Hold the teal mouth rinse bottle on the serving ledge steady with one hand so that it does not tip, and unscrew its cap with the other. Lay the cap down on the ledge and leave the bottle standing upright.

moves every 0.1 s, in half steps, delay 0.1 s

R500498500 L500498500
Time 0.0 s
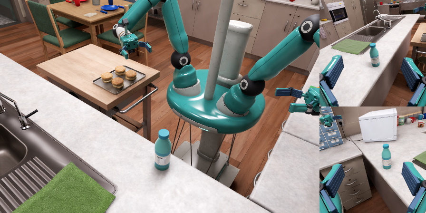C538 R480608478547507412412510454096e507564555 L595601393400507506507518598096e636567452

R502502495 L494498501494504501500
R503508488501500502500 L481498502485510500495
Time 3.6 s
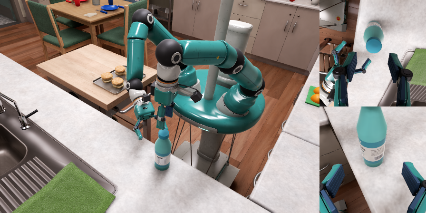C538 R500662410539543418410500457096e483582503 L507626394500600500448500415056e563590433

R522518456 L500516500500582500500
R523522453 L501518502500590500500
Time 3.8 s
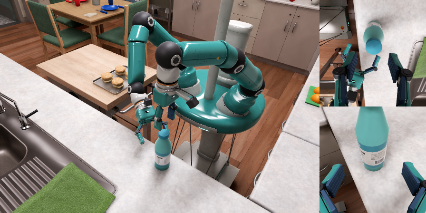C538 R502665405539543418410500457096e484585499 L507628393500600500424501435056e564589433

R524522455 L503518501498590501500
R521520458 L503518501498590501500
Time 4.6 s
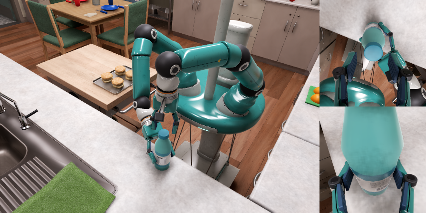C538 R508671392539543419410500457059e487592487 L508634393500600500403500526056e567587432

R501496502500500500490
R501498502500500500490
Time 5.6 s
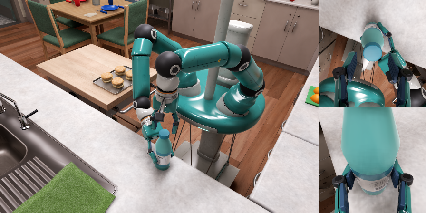C538 R508671393539543419410500457056e487592488 L507635393500600500403500526056e567587432

L502522499
L503518501
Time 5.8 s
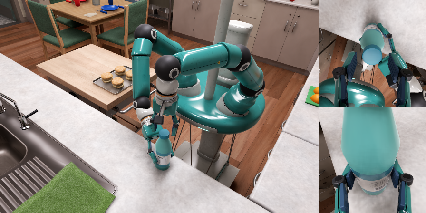C538 R508671393539543419410500456056e487592488 L507638393500600500403500526056e568587432

L501510502
hold
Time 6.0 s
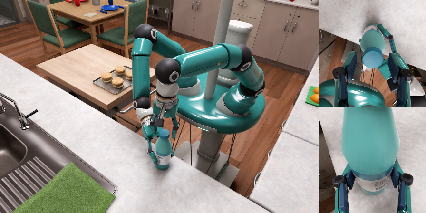C538 R508671393539543419410500456056e487592488 L507639393500600500403500526056e568587432

hold
L503496501500502500460
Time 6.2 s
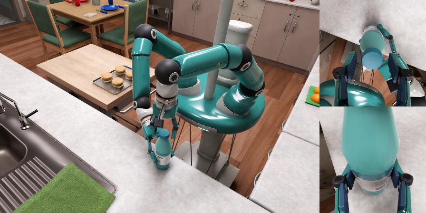C538 R508671393539543419410500456056e487592488 L507639393500600500403500526056e568587432

L503496501500502500460
L501498502500500500460
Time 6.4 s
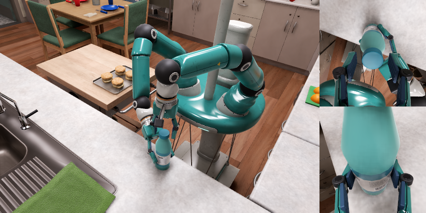C538 R508671393539543419410500456056e487592488 L508639393500600500404500527054e568587432

L501498502500500500460
L501496502500500500460
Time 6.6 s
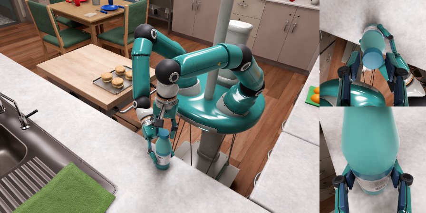C538 R508671393539543419410500456056e487592488 L507639393500600500404500526037e568587432

L500496500500500500490
L500496500500500500490
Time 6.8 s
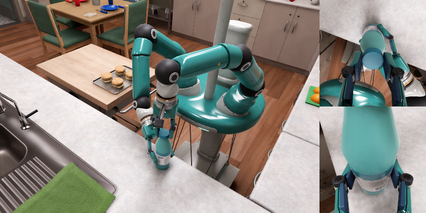C538 R508671393539543419410500456056e487592488 L507639393500600500404500526036e568587432

L501496502501500502490
L501496502501498502500
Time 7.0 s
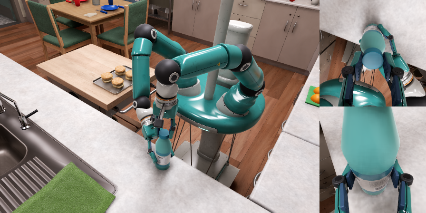C538 R508671393540543419410500456056e487592488 L507639393500600500404500526036e568587432

L500496500500488500500
L500496500500476500500
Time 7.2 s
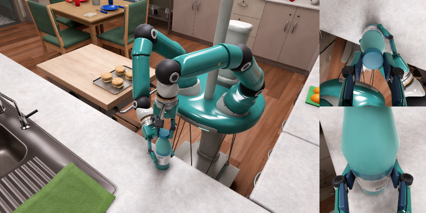C538 R508671393540543419410500456056e486592488 L508639393500600500403500524036e568587432

L500496500501456502500
L500496500501436502500
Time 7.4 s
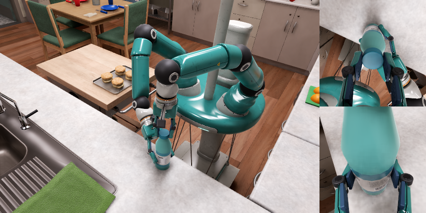C538 R508671393541543419411500455056e486592488 L508639393500600500400500510036e568587432

L500496500500418500500
L500496500500406500500
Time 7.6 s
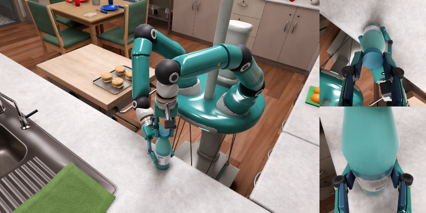C538 R508671393540543419410500456056e486592488 L508639393501600500402501480036e568587432

L500496500499400503500
L500496500499398503500
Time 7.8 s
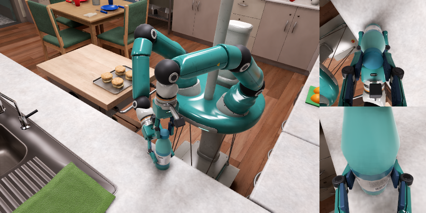C538 R508671393540543419410500456056e487592488 L508639393500600500417501445036e568587432

L500496500498396501500
L500496500498396501500
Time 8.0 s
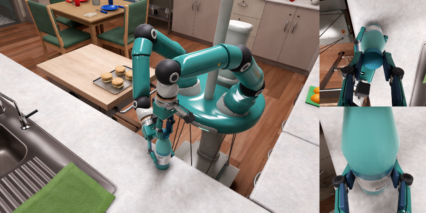C538 R508671393540543419410500456056e487592488 L508639393500600501444501417036e568587432

L500496500498396501500
L500496500498396501500
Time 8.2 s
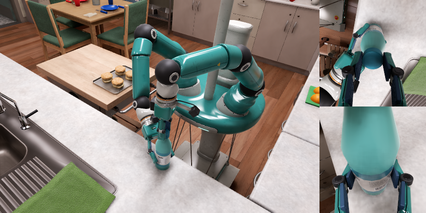C538 R508671393540543419410500456056e487592488 L508639393500600501481501402036e568587432

L500496500498396501500
L500496500497394499500
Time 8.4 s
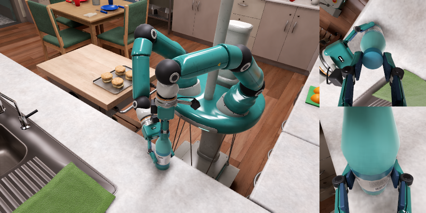C538 R508671393540543419410500456056e487592488 L507639393500600501520501402036e568587432

L500496500499394498500
L500496500500396500500
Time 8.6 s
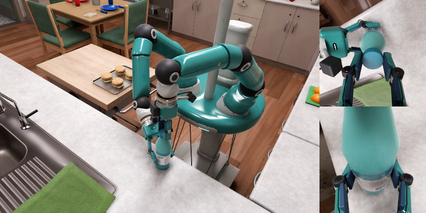C538 R508671393540542419410501456056e486592488 L507639393500600501557501418036e568587431

L503496501497396499500
L501496502499396498500
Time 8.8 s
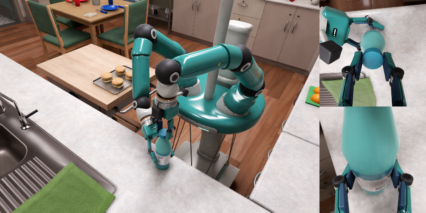C538 R508671393540543419410500456056e487592488 L507639393499600500584501446036e568587432

L501496502499396498500
L501496502499396498500
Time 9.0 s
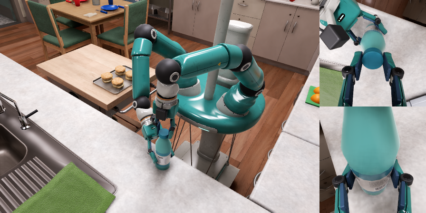C538 R508671393540542419410501456056e486592488 L507639393500600500599500483036e568587432

L501496502500396500500
L503496501500394500500
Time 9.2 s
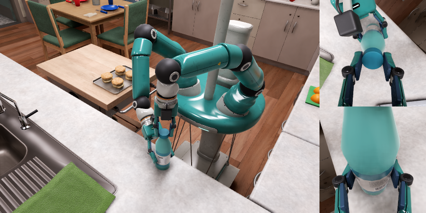C538 R508671393540542419410501456056e486592488 L507639393499600500598501522036e568587432

L503496501502394499500
L501494502502396499500
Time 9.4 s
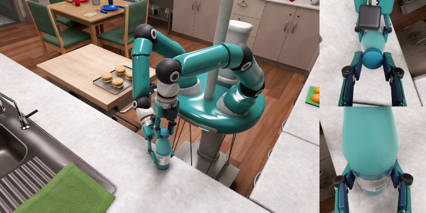C538 R508671393540543419410501456056e487592488 L507639393499600500581501559036e568587432

L501494502502396499500
L501494502502396499500
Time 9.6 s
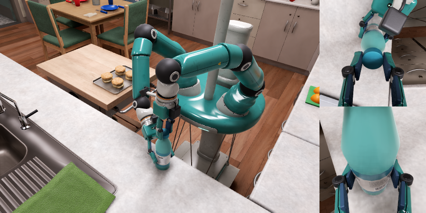C538 R508671393540543419410501456056e487592488 L507639393500600499552501585036e568587432

L501494502502398499500
L501494502502404499500
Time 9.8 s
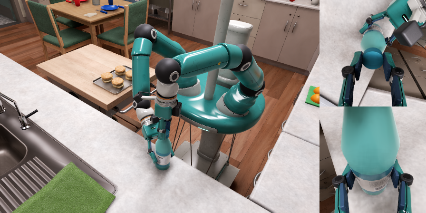C538 R508671393540543419410501456056e487592488 L507638393500600500516500599036e568587432

L501496502500426500500
L501496502500450500500
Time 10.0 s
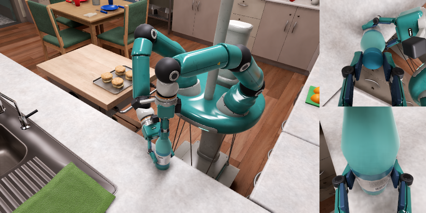C538 R508671393540543419410500456056e487592488 L507638393500600500486500599036e568587432

L501490502500474500500
L501486502
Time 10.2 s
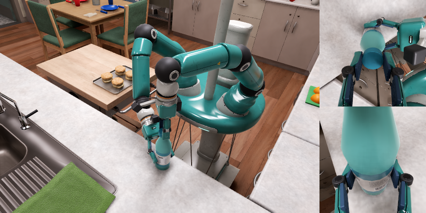C538 R508671393540543419410500456056e487592488 L507637393500600500475500597036e567587432

hold
hold
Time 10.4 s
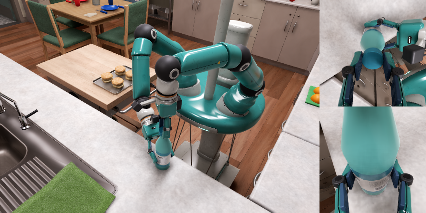C538 R508671393540543419410500456056e487592488 L507636393500600500474500597036e567587432

L502498499
hold
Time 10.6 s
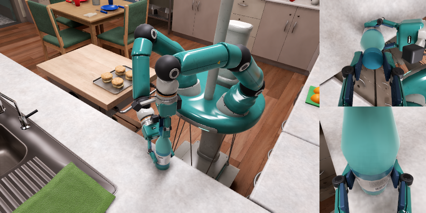C538 R508671393540543419410500456056e487592488 L507636393500600500475500597036e567587432

hold
hold
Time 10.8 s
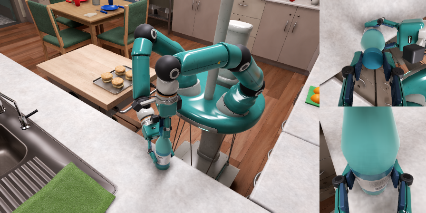C538 R508671393540543419410500456056e487592488 L508636393500600500475500597036e567587432

L500488500
L503476497
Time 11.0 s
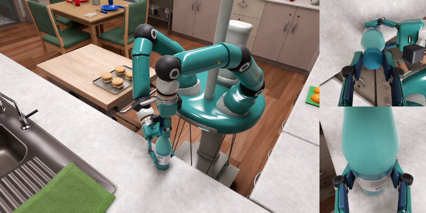C538 R508671393540543419410500456056e487592488 L507636393500600500475500597036e567588432

L513466486
R502498499500500500540 L526464469
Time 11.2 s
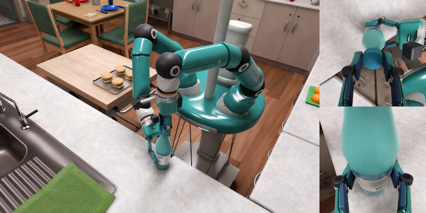C538 R508671393540543419410500456056e487592488 L509632392500600500475500597036e567588432

L539474453
L547492441
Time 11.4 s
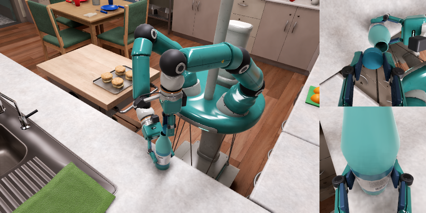C538 R508671393540543419410500456064e487592487 L513629387500600500475500597036e567590429

L548518438
R499494503 L546540444
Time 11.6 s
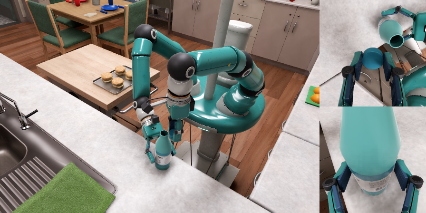C538 R508671393540543419410500456088e487592487 L518631380500600500475500597036e570591426

R494490511 L539556453
R490484524 L531566465
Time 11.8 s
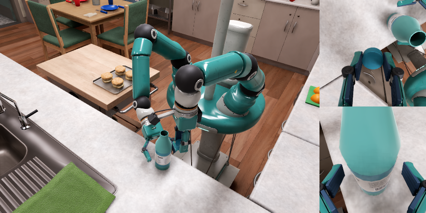C538 R507670393540543419410500456096e486591488 L522638374500600501475500597036e573591423

R482476540 L520576476
R476470551 L513580486
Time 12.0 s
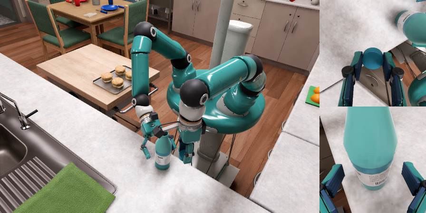C538 R506668397539543419410500457096e485589492 L525646371500600500475500597036e576592421

R474466557 L508582492
R475464559 L505580496
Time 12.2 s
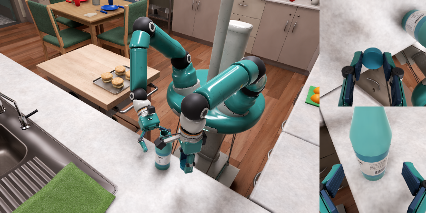C538 R503665404539543419410500457096e484585498 L526656370500600500475500597036e577593420

R476464556 L504576498
R476468551 L503570501
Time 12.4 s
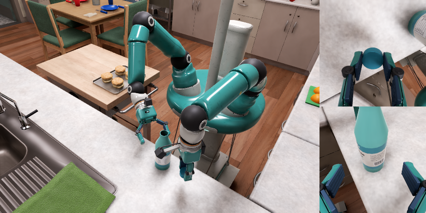C538 R500661410539543419410500457096e484582504 L526665370500600500475500597036e577594418

R482474538 L500558500
R489482526 L500546500
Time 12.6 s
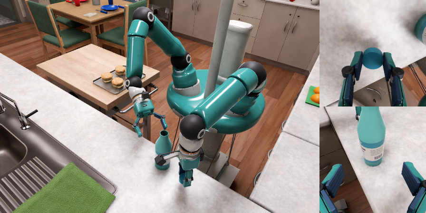C538 R497658415539543418410500457096e483580509 L526672369500600500475500597036e577596417

R497490512 L501532502
L501518502
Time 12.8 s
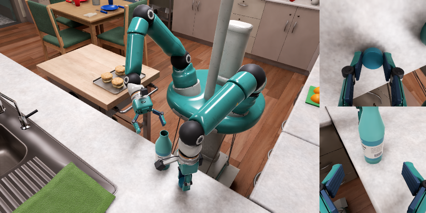C538 R497657416539543419410500457096e483579511 L526676370500600500475500597036e577597416

L501508502
L501504502500500500519
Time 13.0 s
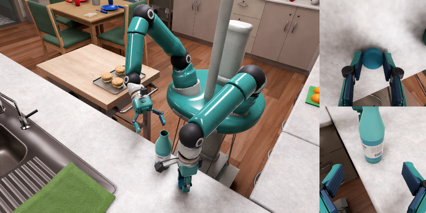C538 R497657416540543419410500457096e483579511 L526678370500600500475500597036e577598416

hold
L500498500
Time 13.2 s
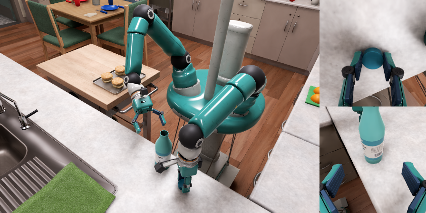C538 R497657416540543419410500456096e483579511 L526678370500600500475500597036e577598416

hold
hold
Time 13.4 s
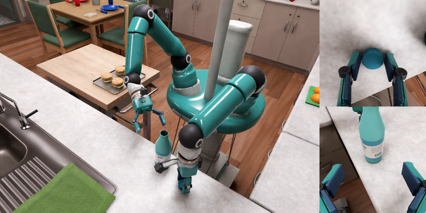C538 R497657416540543419410500456096e483579511 L526678370500600500475500597055e577598416

hold
L501494502
L501486502499500503500
